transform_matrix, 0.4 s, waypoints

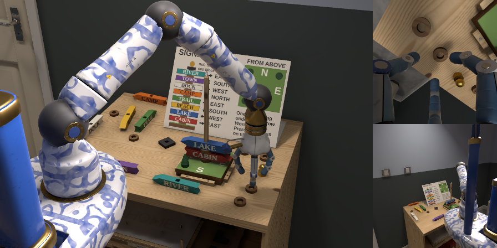R 401 -373 830, 0 0 -100, 97 26 0, 56, tips 0 -36 147, 31 18 146, -31 18 147. Base. Camera -708 -616 1666, 80 32 -51, 37 -93 -2
matrix: -0.258 0.966 -0.002 0.401 0.966 0.258 -0.004 -0.373 -0.003 -0.003 -1.000 0.830; gripper: 0.056; thumb: 0.000 -0.036 0.147; index: 0.031 0.018 0.146; middle: -0.031 0.018 0.147
base: 0.000 0.000 0.000

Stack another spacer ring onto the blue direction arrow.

matrix: -0.257 0.966 -0.002 0.401 0.966 0.257 -0.004 -0.373 -0.003 -0.003 -1.000 0.784; thumb: 0.000 -0.035 0.147; index: 0.030 0.017 0.146; middle: -0.031 0.018 0.146
